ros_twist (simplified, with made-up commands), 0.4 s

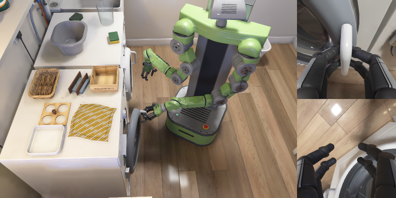R 9 -481 422, 0 -3 -100, 99 -17 0, 50, tips 18 -33 146, 18 33 147, -18 33 147, -18 -33 146. L 402 -305 464, 49 -74 -46, -84 -55 0, 0, tips 18 6 145, 18 -3 143, -18 -11 147, -18 8 145. Base. Camera 1237 178 1914, -54 -29 -79, -47 88 0

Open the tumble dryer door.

right_twist: {linear: {x: -0.001, y: 0.000, z: -0.001}, angular: {x: 0.00, y: 0.00, z: 0.00}}
right_gripper: {position: 0.051}
right_thumb: {thumb_x: 0.000, thumb_y: 0.000, thumb_z: 0.000}
right_index: {index_x: 0.000, index_y: 0.000, index_z: 0.000}
right_middle: {middle_x: 0.000, middle_y: 0.000, middle_z: 0.000}
right_ring: {ring_x: 0.000, ring_y: 0.000, ring_z: 0.000}
left_twist: {linear: {x: -0.034, y: 0.235, z: -0.001}, angular: {x: 0.32, y: 0.22, z: 0.28}}
left_gripper: {position: 0.000}
left_thumb: {thumb_x: 0.000, thumb_y: 0.000, thumb_z: 0.000}
left_index: {index_x: 0.000, index_y: 0.000, index_z: 0.000}
left_middle: {middle_x: 0.000, middle_y: 0.004, middle_z: -0.004}
left_ring: {ring_x: 0.000, ring_y: 0.006, ring_z: 0.007}
cmd_vel: {linear: {x: 0.000, y: 0.000}, angular: {z: -0.002}}
